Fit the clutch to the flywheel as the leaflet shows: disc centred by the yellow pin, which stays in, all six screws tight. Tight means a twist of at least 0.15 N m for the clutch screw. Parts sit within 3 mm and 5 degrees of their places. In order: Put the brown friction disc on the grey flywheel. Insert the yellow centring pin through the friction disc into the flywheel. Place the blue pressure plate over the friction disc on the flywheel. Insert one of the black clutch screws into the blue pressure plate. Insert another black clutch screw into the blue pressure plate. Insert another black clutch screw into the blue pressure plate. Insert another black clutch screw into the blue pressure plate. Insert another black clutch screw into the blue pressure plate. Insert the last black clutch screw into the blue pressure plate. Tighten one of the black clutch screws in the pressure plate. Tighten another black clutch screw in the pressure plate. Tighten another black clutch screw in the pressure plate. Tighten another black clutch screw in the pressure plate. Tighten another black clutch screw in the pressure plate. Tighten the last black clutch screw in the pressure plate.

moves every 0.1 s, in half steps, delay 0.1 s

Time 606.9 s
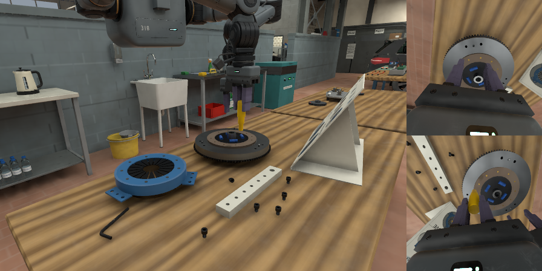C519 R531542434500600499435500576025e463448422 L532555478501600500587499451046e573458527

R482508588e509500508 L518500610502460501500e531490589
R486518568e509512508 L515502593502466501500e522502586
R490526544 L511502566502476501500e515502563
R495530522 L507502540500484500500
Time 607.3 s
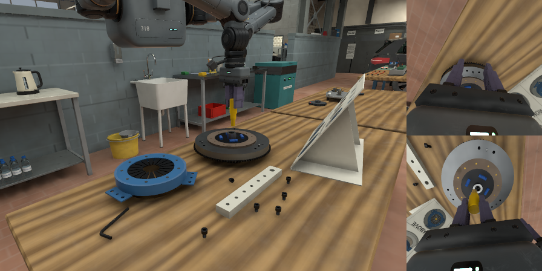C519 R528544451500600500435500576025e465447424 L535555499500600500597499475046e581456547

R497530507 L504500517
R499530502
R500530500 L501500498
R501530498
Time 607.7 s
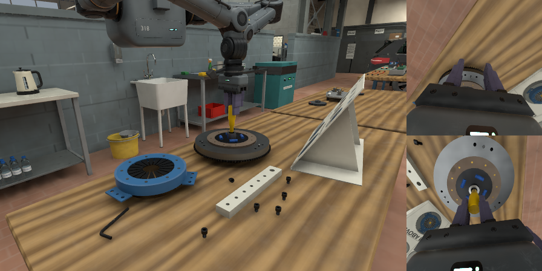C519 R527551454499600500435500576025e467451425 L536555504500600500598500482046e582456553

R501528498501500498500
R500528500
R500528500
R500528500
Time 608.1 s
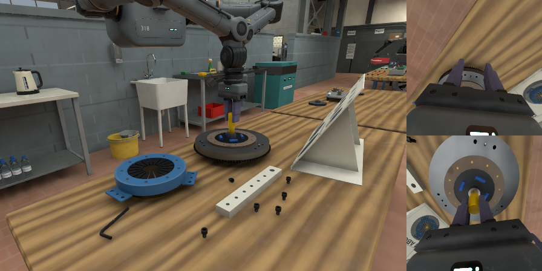C519 R527558454500600500435500576025e467455426 L536555504500600500598499482046e582456553

R502524501
R502518501
R502514501
R502510501
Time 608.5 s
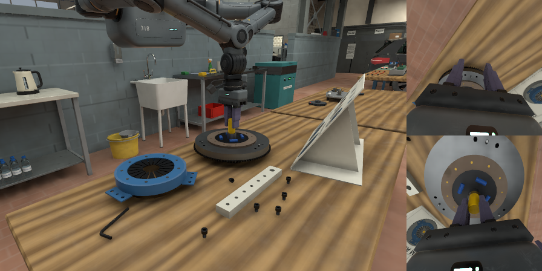C519 R527563454500600500435500576025e468459427 L536555504500600500598500482046e582456553

hold
hold
R500506500500500500515
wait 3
R500504500
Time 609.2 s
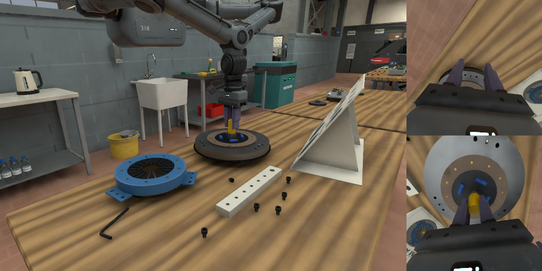C519 R527564454499600500435500576029e468459427 L536555504500600500598499482046e582456553

hold
hold
hold
R500490500500500500540 L492500488499502502540
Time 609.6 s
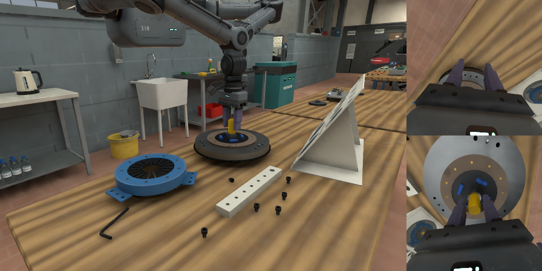C519 R527564454500600500435500576040e468460427 L536555504501600500598499482046e582456553

R497478497501500498540 L483500473497504501540
R485470485501498498540 L467498449493508501540
R468468469502498496540e465470459 L453496428490512502540
R449472450504496495539e438468441 L441496410488514503538
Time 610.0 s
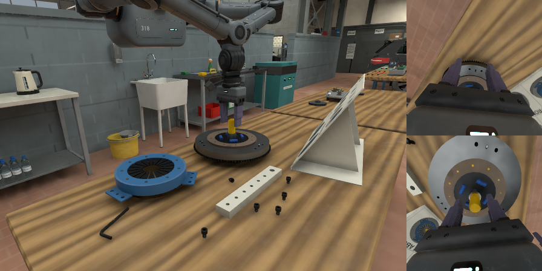C519 R525559452501600501435500576063e466457425 L531555496499600496597500477064e581457547

R432480434507494494500e412474430 L433496397488516503500e469506411
R419486424509494493500 L427496395487518505500e460502409
R415492418508494491500 L428498393485518505500
R412498417508494491500 L431510397487516505500
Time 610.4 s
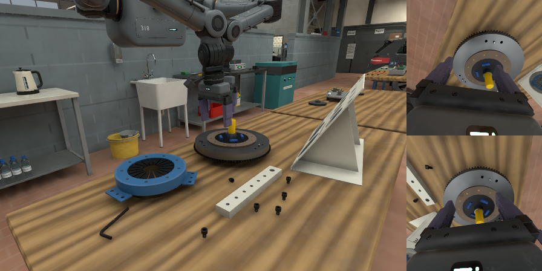C519 R512555439505600505432500573094e448451411 L518554477496599488594500466094e574458528

R411496419510494491500 L430520399487516505500
R413496417509494493500 L432530399487516505500e449528435
R413500417508494492500e387492480 L433540402486516507500e445532440
R415506418508494491500e393498491 L437546404488516508500
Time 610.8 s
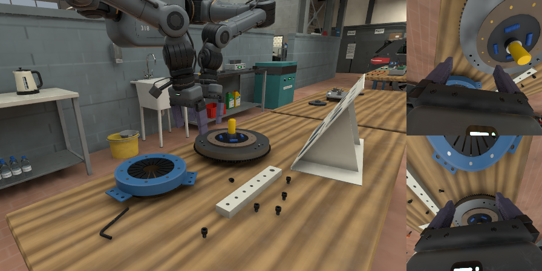C519 R490554418512598513428500570094e420450401 L501559451489597479589500454094e563464512

R413510417509494493500e402502495 L436548405489516506500
R413512417509494493500e410506501 L439550409489516506500
R414514416508494491500e417510506 L445552416489514506500
R413516419509494493500e429524509 L457558438491510505500
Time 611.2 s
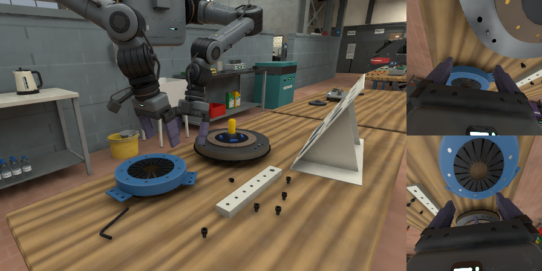C519 R471556400518596520425500566094e398450400 L487570430481594473582501443094e548472500

R414514420509494493500e449514509 L469552456492508503500
R423524426508494492500e467512506 L487550475
R433532437507494494500e484528502 L498540490
R452550455506496496500 L502530501499500502500
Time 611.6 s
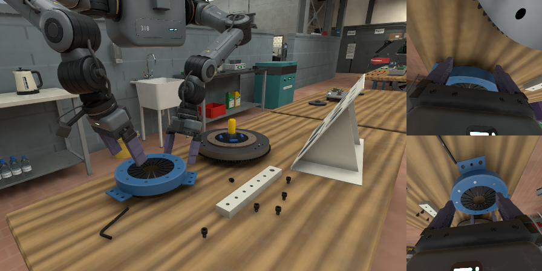C519 R452561383522594527422500562094e386453401 L480581422478593471579500439094e536480495

R471564472 L504518502
R488572488
R497572497
R500560500
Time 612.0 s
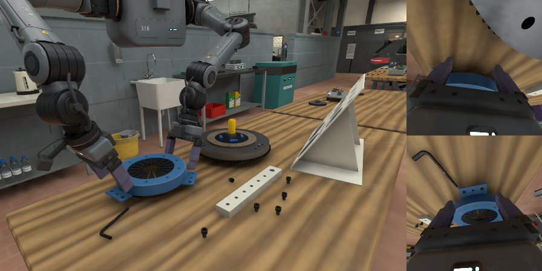C519 R447575378523593530421500561094e389462401 L481584422477593471579501439094e535483495

R500546500
R501528498
R500516500
hold
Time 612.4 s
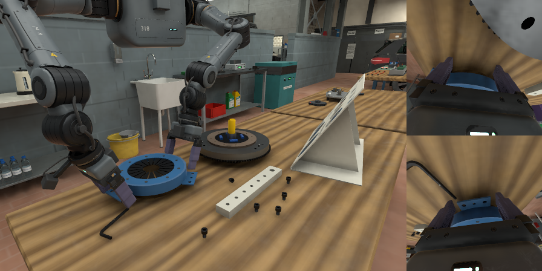C519 R447584378523593530421500561094e393468401 L481584422477593470579500439094e535483495

R500502500
hold
hold
R502500501 L499502497
R503500503 L498502495
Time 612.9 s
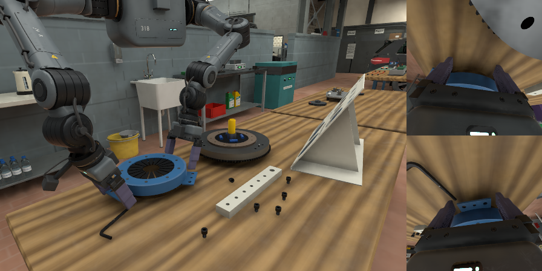C519 R447584378523593530421500562094e393469401 L481584422477593470579500439094e535483495

R506502507 L494502493
R507502509 L493502491
R508502512 L490502487500502500500
R508502512 L489502485
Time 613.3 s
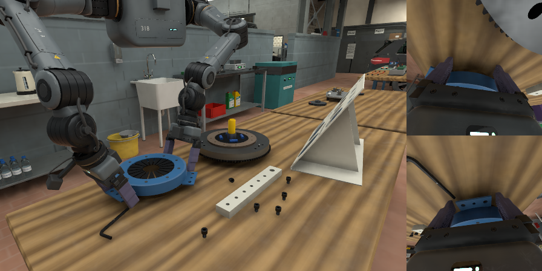C519 R448585379523593530421500561094e394469401 L480585421477593470579500439094e533483494

R509502510 L490502487
R509500510 L491500490
R511498511 L490496487
R512496514 L489494485
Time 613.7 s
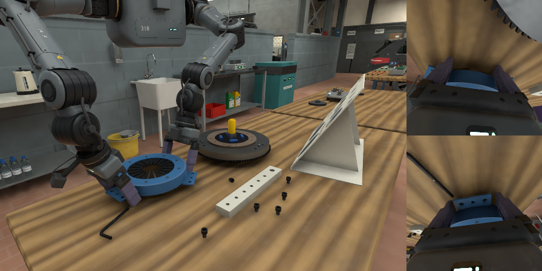C519 R449585381522593529421500561094e393469402 L479585419477593472578501438094e530484493

R513490514 L489488485
R513482514 L489480485
R516472513 L489470485
R518464510504500495500 L491458481495498502500
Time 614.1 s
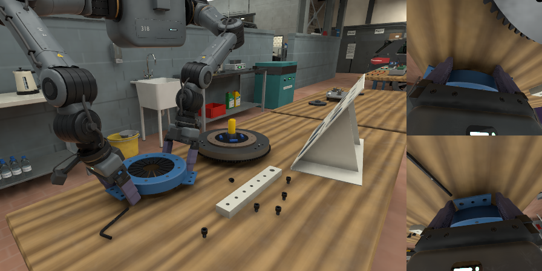C519 R448584382521594528422500562094e392468402 L479585419478594473578501437094e529483493

R522454514 L497448481494500504500
R526448520504502495500e483474499 L503442488494502504500
R535442530504504495500e480472500 L513436495494504504500
R539438536504508495500e475474502 L520432500493506506500
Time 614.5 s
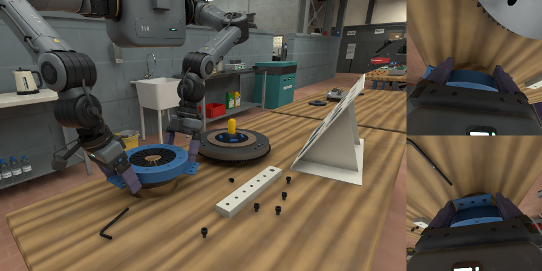C519 R450576384522594527423500564094e389464402 L481577421478594474577500436094e534479493

R546436541505508493500e477476503 L529430504493508506500
R549438547505510493500 L534432508494510504500
R554440551504512495500 L537436511496512505500
R555444554504512495500 L538442514495512507500e551458528
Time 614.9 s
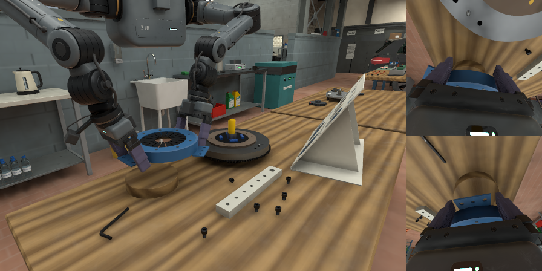C519 R456565392524594525429499571094e384459402 L491566426476594476571500430094e545470497

R559448556503512493500 L541446515493512506500
R562454559503514493500 L543450516493514506500
R563458562503514493500 L545454517495514507500
R566462561503514493500e515494495 L544460519496516505500
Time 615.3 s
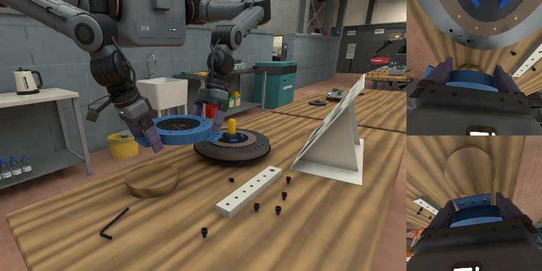C519 R465557403527594522438499578094e382458403 L503558433473594478563500422094e556462505

R567466561503514493500e525494493 L544464519496516505500
R567470563503514493500e529498493 L543470521495516507500
R568472564503514493500 L545474521495516507500
R570476565503514493500 L545478521495516507500
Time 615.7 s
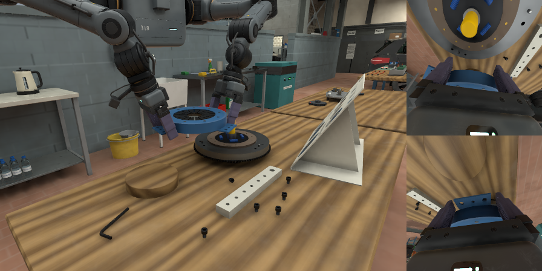C519 R475554415529594519448499585094e386457401 L517554441470594482553500415094e565457513

R569480562501516492500 L543478521495516507500
R569482562501516492500 L543482521496518505500e522480531
R571482563502514490500 L543486522496516505500e520478530
R572484561502514490500 L543488522496516505500
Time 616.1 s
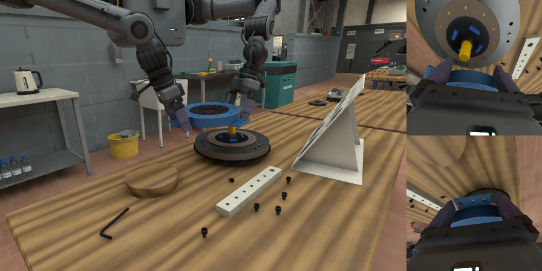C519 R484553427530594515458499591094e396459400 L528552447468594486543500410094e570453521

R571486558503512493500e564508499 L540490524498514506500
R569486553503510493500e565506501 L536492522498512506500
R567490548502508490500e558504503 L531494520495510507500
R561494541502506490500e553510507 L524498519495508507500
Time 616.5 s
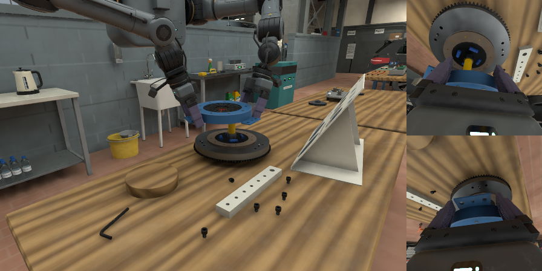C519 R495553439532594512468499595094e410462400 L541553455467594489533501406094e574450527

R555498534 L517504516
R548504525 L511510511
R540510517 L501516503
R534516512 L494520498
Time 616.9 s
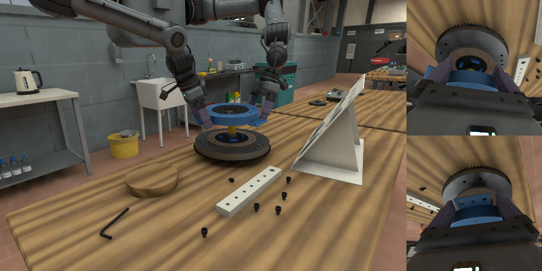C519 R502557446533594511470500595094e420465401 L548556460466594490531501405094e576452532

R527518507501500494500 L490522493498502504500
R526518505 L486522492
R525516502501500494500 L485524489497502503500
R523516503500500496500 L485522489497502501500
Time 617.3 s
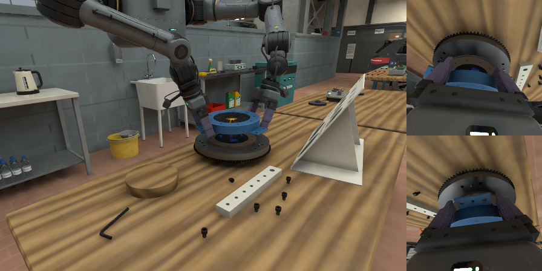C519 R503566447532594510470500595094e424469403 L550565462468594490531501405094e575456531

R523510503502500496500 L483516488498502499500
R523506501502500496500 L485510489
R523498501 L486504487497502503500
R523492503501502494500 L485498489
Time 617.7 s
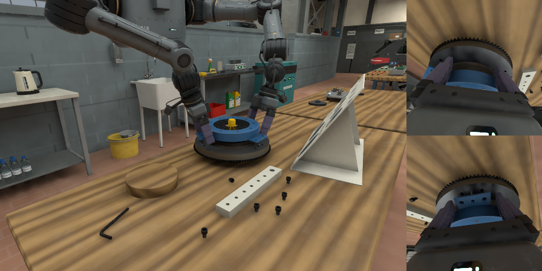C519 R503571447528595510470500595094e426473404 L550571462471595491531501405094e574459529

R523486503e506492501 L483492488
L485488489498502506500
hold
hold
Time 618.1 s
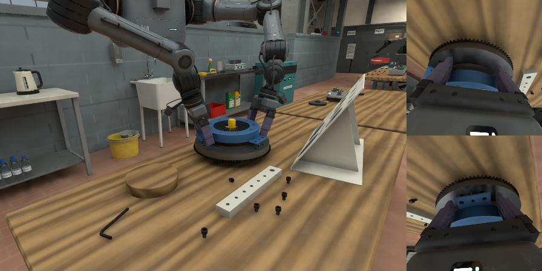C519 R503572447528596509470500595094e427472404 L550572462471595491531501405094e574460528

R523484501 L483488488
R525486502 L486490487
R526486500501502494500 L487492486497502503500
R526486500 L487492486497504501500
R526488500502502496500 L487494486499504502500
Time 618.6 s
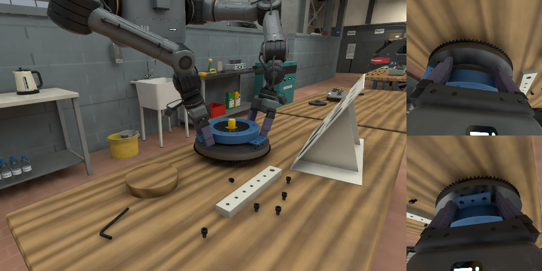C519 R503573447528596509470500595094e428473405 L550572461471595491531501405094e573460528

R524490499500502500500 L484496487500502500500
R523490501499500502500 L486496487500502496500
R525490502498500506500 L485496489501502492500
R525490502497500507500 L485494489502502490500
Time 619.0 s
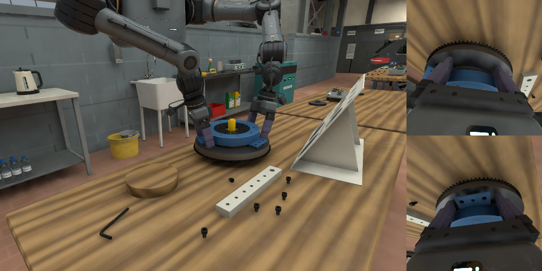C519 R503574446522597507471499596094e432473406 L550574461477597494530501405094e572460525

R523492503497502507500 L485494489502502490500
R523494503498502506500 L482496490501502492500
R523496503499500502500 L482498490502502496500
R520498504 L482498490
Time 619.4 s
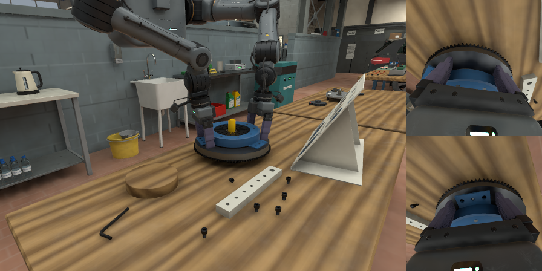C519 R503575446510599503471500596094e440472409 L551575461489599497529500404094e570459521

R520500504 L483500493498500506500
R516500503 L485500494
R512500503 L489500495e501498498
R510500502 L491500496
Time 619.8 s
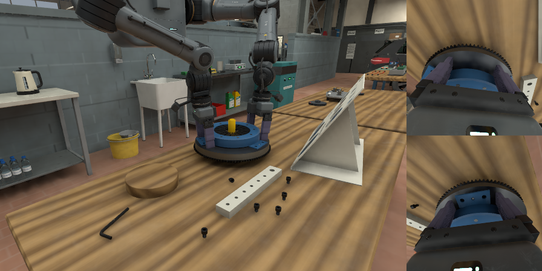C519 R503575446509600503471500596094e441472410 L551575461491600497529500404094e569459520

R508500501 L493502497
R506500501 L494500498
R504500502 L498500499
R498498499502502496500 L502500501
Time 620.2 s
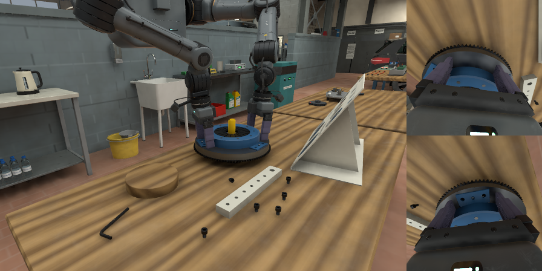C519 R503575446510599503470500596094e440472409 L551575461490599497529500404094e569458520

R494498498 L506498502
R493498497 L509498504
R492498499 L507496503
L504498502
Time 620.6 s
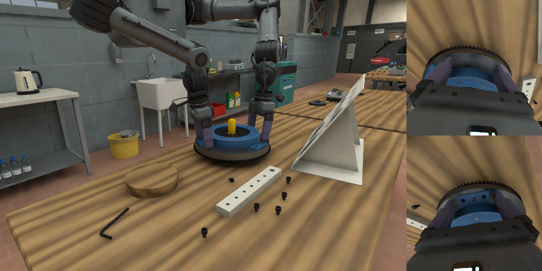C519 R502574446512599504471500596094e438472408 L552574461489599496529500404094e570458521

hold
L500500500
hold
R500498500500500500460
R498494499500500500460 L502496501
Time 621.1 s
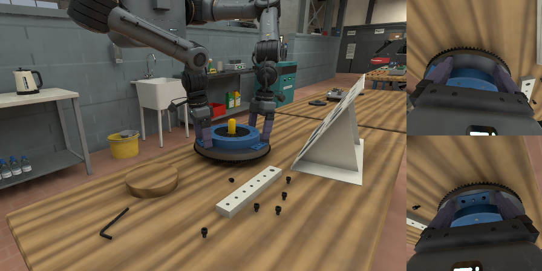C519 R501574446512599504471500596094e437472408 L553574462488599496529500404094e570458522

R495488496500498500460e497488497 L504492502
R492474494500496500500e494476493 L507488503
R491464490500494500460 L507486503
R493462475499480502460 L507488503
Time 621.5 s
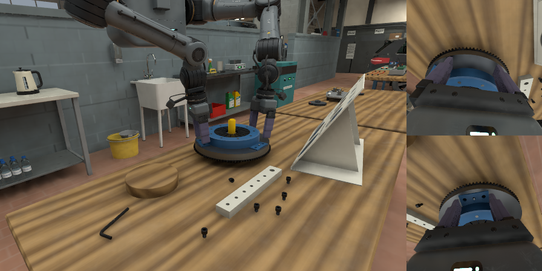C519 R500570445512599504469500595058e436469407 L554572462488599496529500404094e571457522

R494466458498464504469 L506492502500498500500
R496480438498446504500 L504494502
R497498420498430506500
R504508415496420505500e513472501
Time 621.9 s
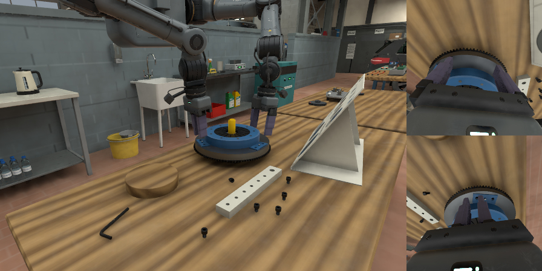C519 R499564436509599506446500584020e433463404 L555571463488599496530500405094e572456524

R516514418495416502500e529474508
R533518423495416502500e550482519
R549520430493416501500
R563526440493416501500
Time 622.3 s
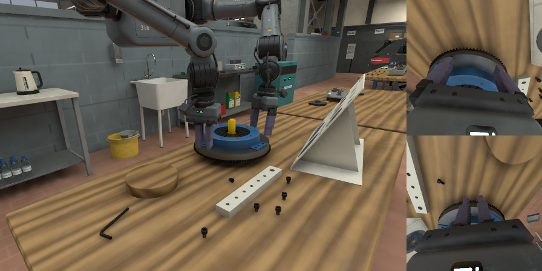C519 R504568416501600505404500529020e439457406 L555571462488599496530500405094e572455524

R568530448494422499500 L500500500
R560534460494436498500e560538543
R543540470494452499500e542552540
R521544485496472500500e531550530
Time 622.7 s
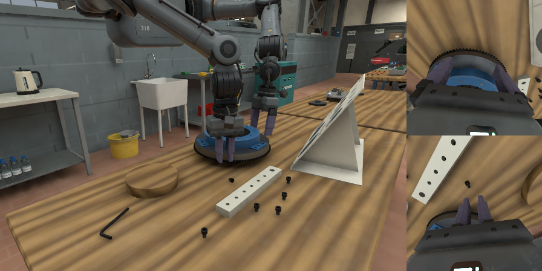C519 R517575405500600502403500476020e455462416 L555571462489599496530500405094e572456524

R511540494498488499500
R503528497
R500516500
R500508500
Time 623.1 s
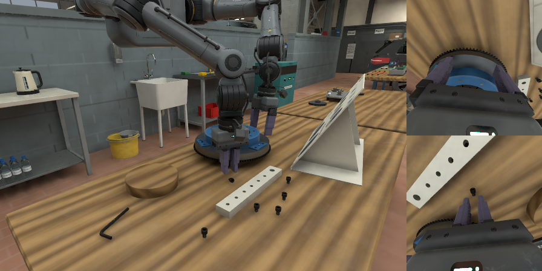C519 R519582404500600501406500467020e460470421 L555571462489599496530500405094e572456524

hold
hold
hold
R500506500
R500512500500502500500
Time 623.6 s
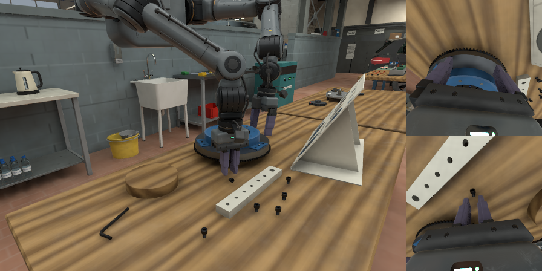C519 R519583404500600500406500467020e460471422 L555571462489599496530500405094e572456524

R499518502
R501520503500502500500
R501518503
R500512500
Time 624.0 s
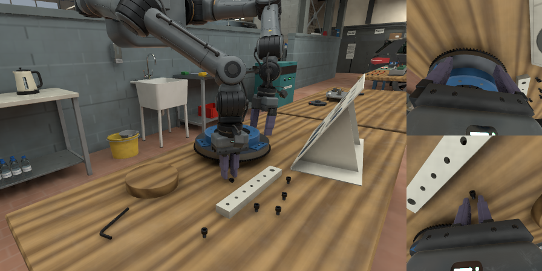C519 R519586404500600500405500468020e461474423 L555571462489599496530500405094e572456524

R499506497
hold
R500500500
hold
R500500500500500500480
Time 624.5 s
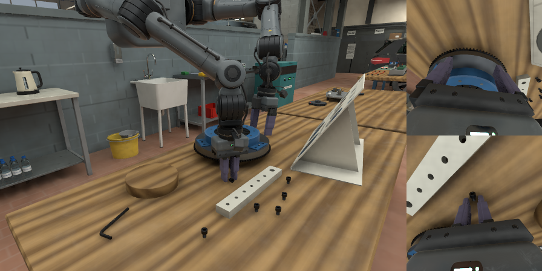C519 R519588404500600500405500468020e462475424 L555571462489599496530500405094e572456524

hold
hold
hold
hold
